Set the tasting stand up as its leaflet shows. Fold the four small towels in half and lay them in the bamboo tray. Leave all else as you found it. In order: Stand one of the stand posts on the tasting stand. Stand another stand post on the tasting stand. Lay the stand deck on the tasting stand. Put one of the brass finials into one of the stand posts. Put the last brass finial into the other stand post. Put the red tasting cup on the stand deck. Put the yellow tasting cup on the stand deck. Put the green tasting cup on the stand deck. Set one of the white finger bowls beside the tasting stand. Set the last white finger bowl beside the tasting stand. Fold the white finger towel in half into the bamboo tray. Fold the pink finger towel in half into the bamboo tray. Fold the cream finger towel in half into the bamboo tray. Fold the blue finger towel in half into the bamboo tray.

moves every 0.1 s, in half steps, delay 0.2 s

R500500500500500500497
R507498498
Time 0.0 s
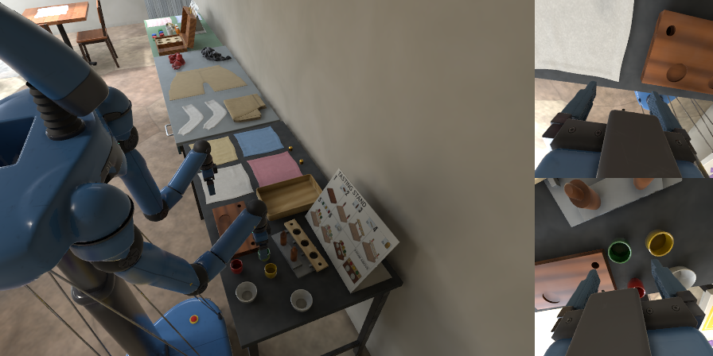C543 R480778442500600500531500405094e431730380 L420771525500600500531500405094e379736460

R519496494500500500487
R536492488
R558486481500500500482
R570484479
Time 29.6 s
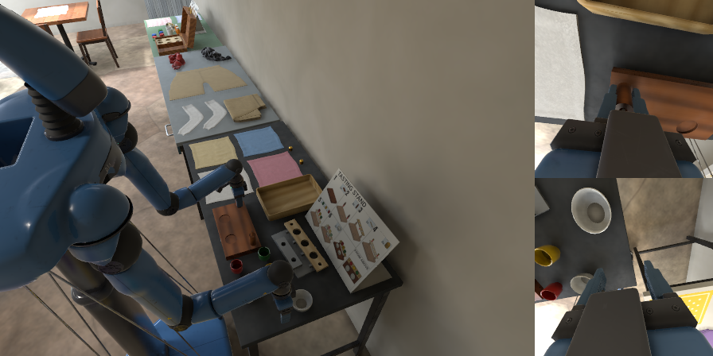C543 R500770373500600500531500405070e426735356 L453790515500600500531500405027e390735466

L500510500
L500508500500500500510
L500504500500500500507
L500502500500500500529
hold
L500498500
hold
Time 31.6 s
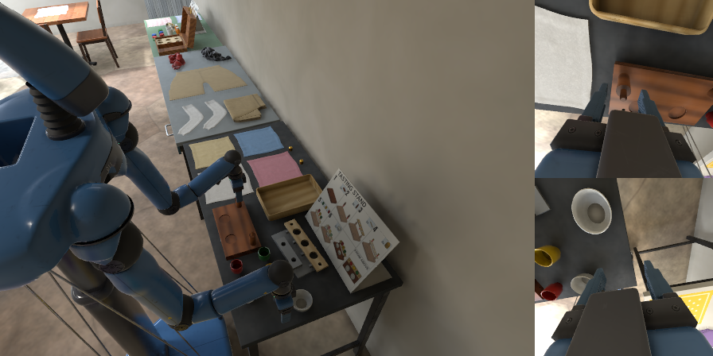C543 R500770373500600500531500405070e426735356 L453775515500600500531500405056e391735467

L500488500
L500496500
hold
hold
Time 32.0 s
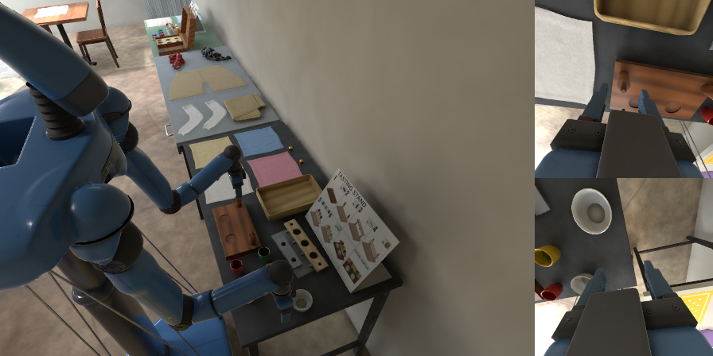C543 R500770373500600500531500405070e426735356 L453771515500600500531500405056e392734468

hold
B501505498
B502513494
B504523489
B506532485
B508540481
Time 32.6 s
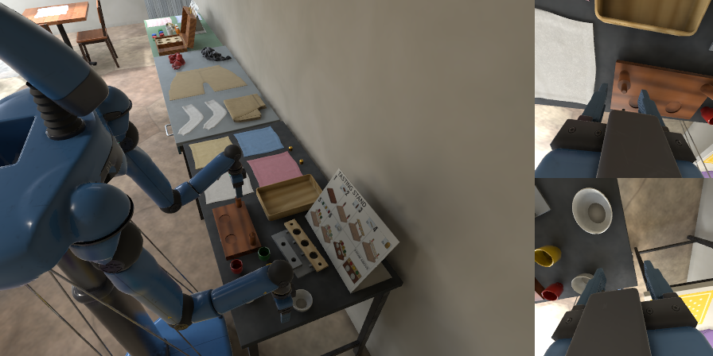C543 R500771374500600500530500405070e424735361 L454771516500600501529501404056e393734473

B509546478
B510552475
B511557473
B511560471
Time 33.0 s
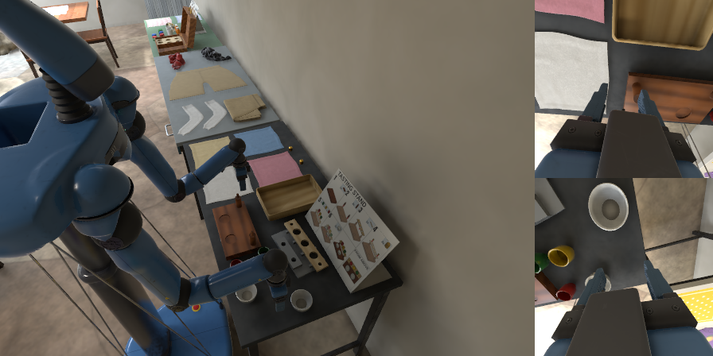C543 R496770387500600500524500403070e419735378 L459771531500600500523500403056e395734492

B512561470
B512562470
B512561471
B512558472
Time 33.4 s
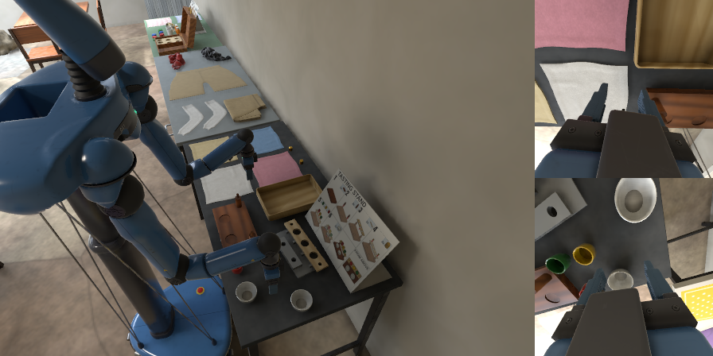C543 R491770403500600500515500401070e414735402 L468771550500600500514500401056e401734517

B511554474
B509549476
B508543479
B507536483
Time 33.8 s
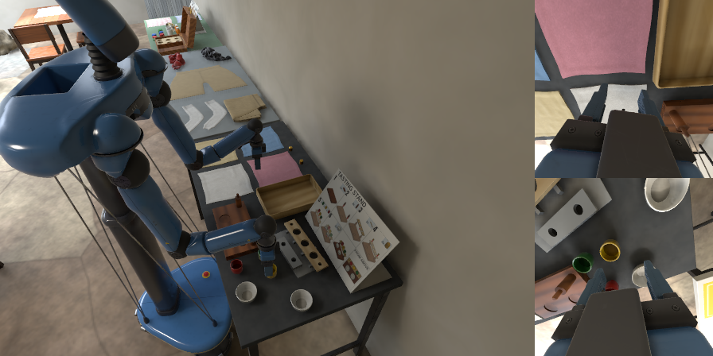C543 R489770419500600500507500400070e412735424 L478771568500600500506500400056e408734540

B505528487
B503519491
B501509496
hold
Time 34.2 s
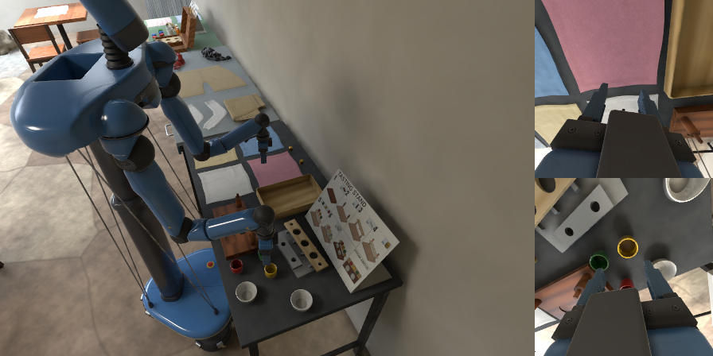C543 R488770429500600500502500400070e411735435 L485771578500600500501500400056e413734551

hold
hold
hold
hold
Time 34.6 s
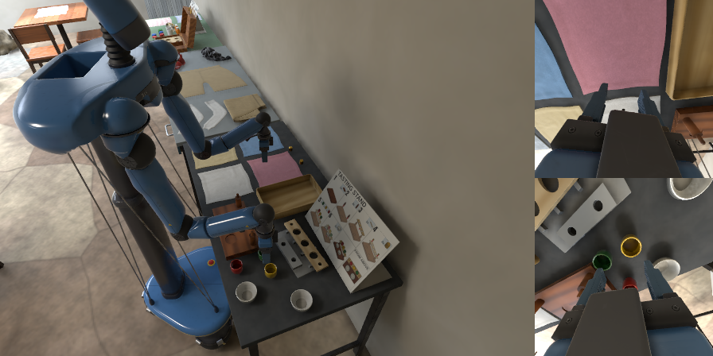C543 R487770429500600500501500400070e411735435 L485771578500600500501500400056e413734551

hold
hold
hold
R501500498
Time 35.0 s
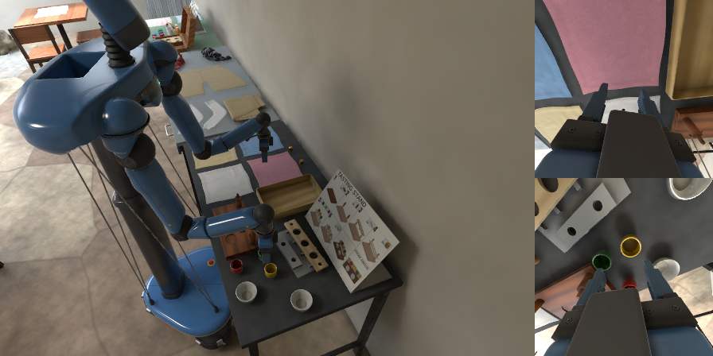C543 R488770429500600500501500400070e411735436 L485771578500600500501500400056e413734552

R505502504500504500500
R513504511500512500500
R525506518500520500500
R534508523500526500503
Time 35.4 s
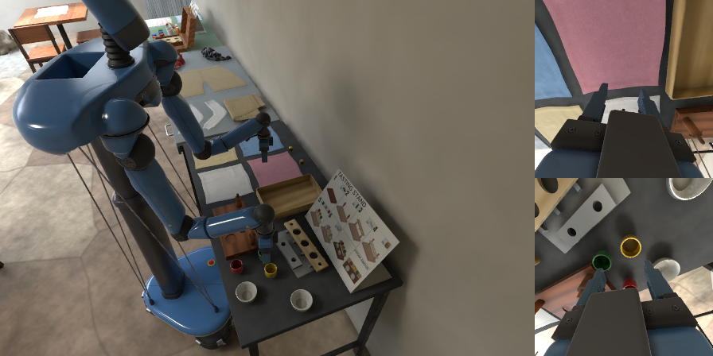C543 R488771430500600500499500400070e412735436 L485771578500600500501500400056e413734551

R539512527500530500500
R541512528500532500500
R541510528500532500500
R540510530501532498503
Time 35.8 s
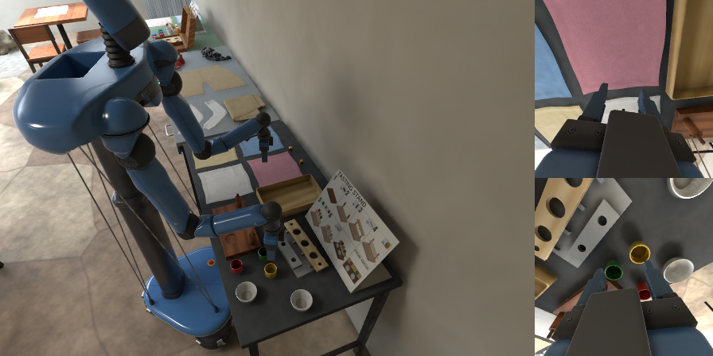C543 R496773435500600500478500402070e420733437 L485771578500600500501500400056e413734552

R540512530501530498500
R541512528500530500500
R541510528500532500500
R541512528501532498500
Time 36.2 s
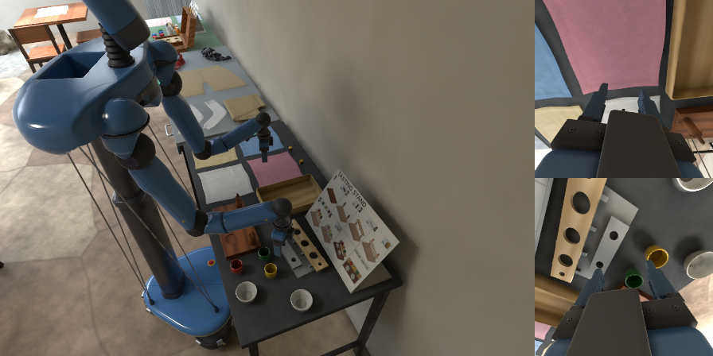C543 R505776442500600499455500411075e428730439 L485771578500600500501500400056e413734552

R540512530501532498500
R540510530501532498503
R541510528501532498500
R541512528502530501504
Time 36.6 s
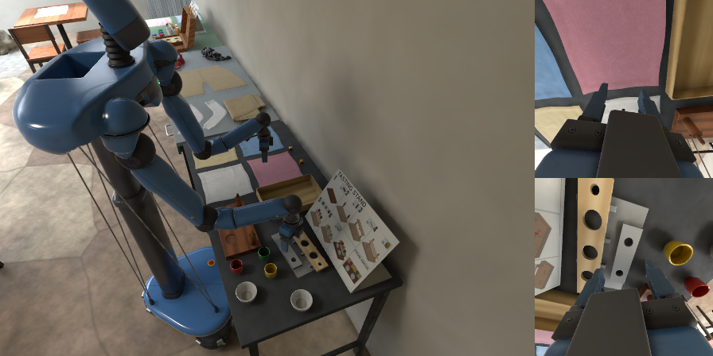C543 R515779448500600499434500425075e436727441 L485771578500600500501500400056e413734552

R541510528502530501500
R541510528501530498500
R535516526501526498500
R527520520500522500500
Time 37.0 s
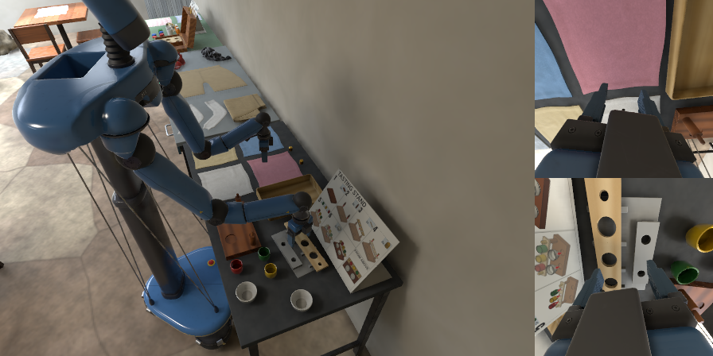C543 R524781455500600500418500443079e446721444 L485771578500600500501500400056e413734552

R516524510500514500500
R507526505
R502522501
R500512500
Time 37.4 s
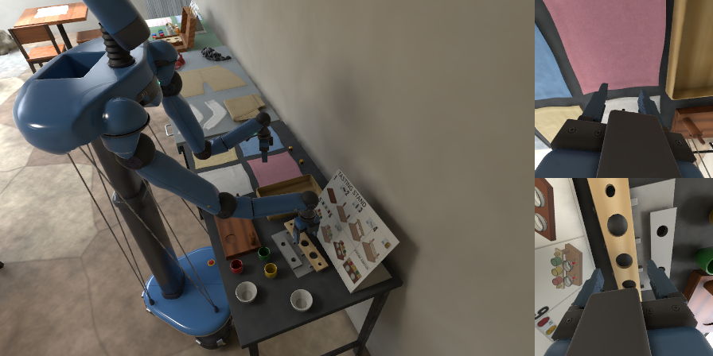C543 R529787458499600500410499455079e451716446 L485771578500600500501500400056e413734552

hold
hold
R500500500
hold
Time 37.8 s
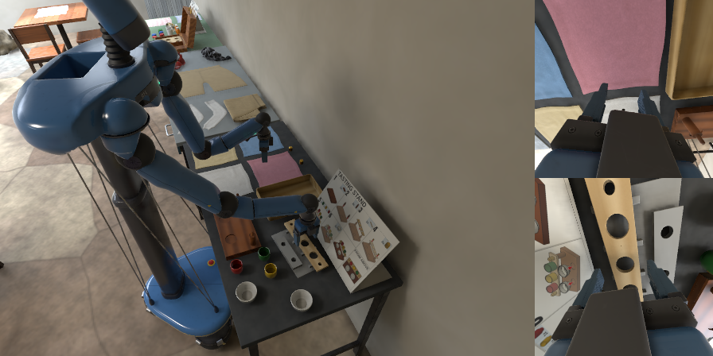C543 R529789458500600500411500455079e452716446 L485771578500600500501500400056e413734552

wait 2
R500504500
R498510499500500500497
R498520499
R496528499
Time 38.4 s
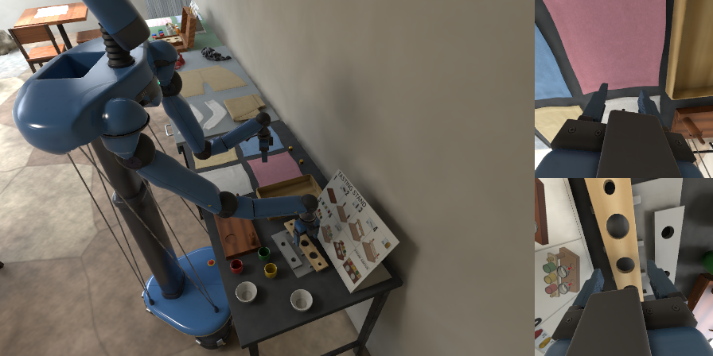C543 R529790458500600500411500455079e452716446 L485771578500600500501500400056e413734552

R497530497501502498500
R497528497501502498496
R498522499
R500512500
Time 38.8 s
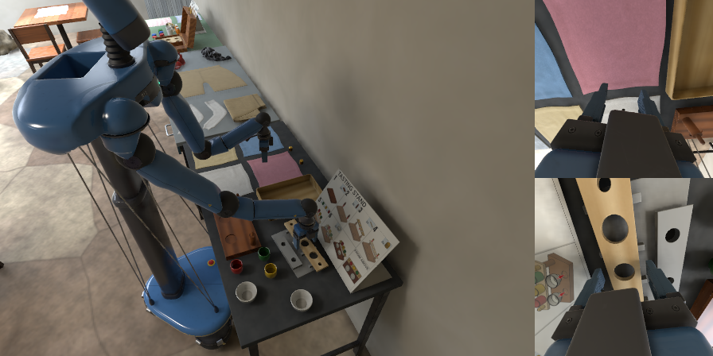C543 R528797458500600500410500456072e453716446 L485771578500600500501500400056e413734552

R498506499
hold
hold
hold
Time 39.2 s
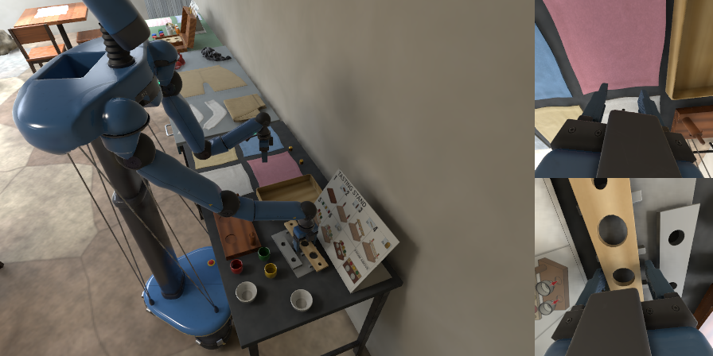C543 R528799458500600500410501456072e453715446 L485771578500600500501500400056e413734552

R500498500498500499460
R500498500498500499460
R500500500500500500460
R500500500500500500460
R500500500500500500490
